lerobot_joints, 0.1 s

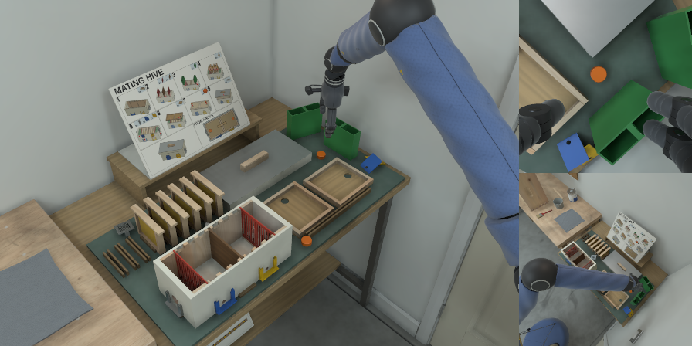R joints -13 132 -103 88 22 32 -142, -43 -1115 194, -11 -19 -98, -51 -83 22, 79, tips 0 -52 176, 15 50 178, -15 50 178. Torso joints 624. Base. Camera 818 -18 1189, -36 -65 -66, -87 49 -1
{"j1.pos": -13.3, "j2.pos": 131.8, "j3.pos": -103.2, "j4.pos": 87.9, "j5.pos": 21.7, "j6.pos": 31.9, "j7.pos": -141.8, "grip.pos": 52, "thumb_x.pos": 0.0, "thumb_y.pos": -51.7, "thumb_z.pos": 176.4, "index_x.pos": 15.2, "index_y.pos": 50.1, "index_z.pos": 178.1, "middle_x.pos": -15.2, "middle_y.pos": 49.8, "middle_z.pos": 178.1, "t1.pos": 623.6, "forward.pos": 0.0, "left.pos": 0.0, "turn_left.pos": 0.0}

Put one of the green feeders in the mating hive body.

{"j1.pos": -12.5, "j2.pos": 130.5, "j3.pos": -106.6, "j4.pos": 86.4, "j5.pos": 26.3, "j6.pos": 30.5, "j7.pos": -150.1, "grip.pos": 52, "thumb_x.pos": 0.0, "thumb_y.pos": -52.0, "thumb_z.pos": 176.4, "index_x.pos": 15.2, "index_y.pos": 49.7, "index_z.pos": 177.8, "middle_x.pos": -15.2, "middle_y.pos": 49.7, "middle_z.pos": 178.1, "t1.pos": 623.6, "forward.pos": -0.1, "left.pos": 0.0, "turn_left.pos": 0.0}
